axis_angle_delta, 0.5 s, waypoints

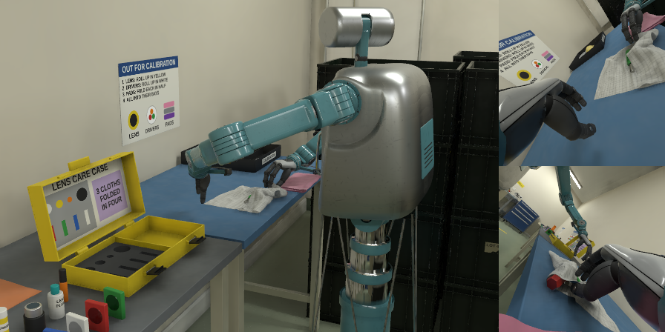R 399 -113 853, 19 64 -74, 21 71 67, 16, tips 15 32 124, 21 63 125, 4 64 125. L 511 174 887, 15 -21 -97, -57 78 -26, 40, tips 14 -20 124, 21 -74 125, 4 -75 125. Base. Camera -439 1684 1462, 44 -86 -26, -89 -46 1

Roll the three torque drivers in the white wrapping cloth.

right position: -0.2 -0.2 -0.1; gripper: 0.9; thumb: 0.0 0.3 0.0; index: 0.0 -0.3 0.0; middle: 0.0 -0.3 0.0
left gripper: 4.0; thumb: 0.0 0.0 0.0; index: 0.0 0.0 0.0; middle: 0.0 0.0 0.0
base: 0.0 0.0 0.0
